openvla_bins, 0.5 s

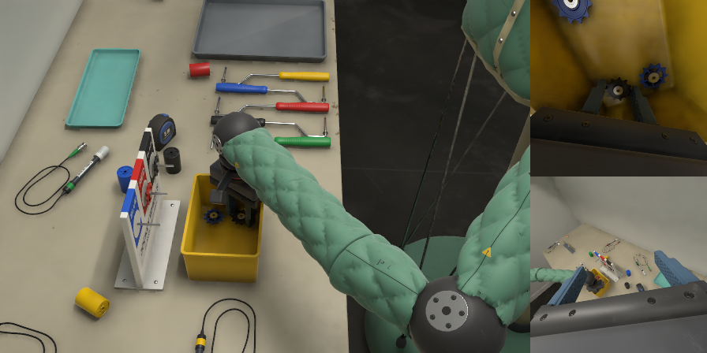R -81 -551 1095, -62 76 -19, -73 -47 50, 110. L -49 76 1249, 0 71 71, -79 -44 43, 40. Camera 1762, 0 -70 -71

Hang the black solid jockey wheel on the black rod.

128 128 128 128 128 128 255 128 90 89 128 128 128 1
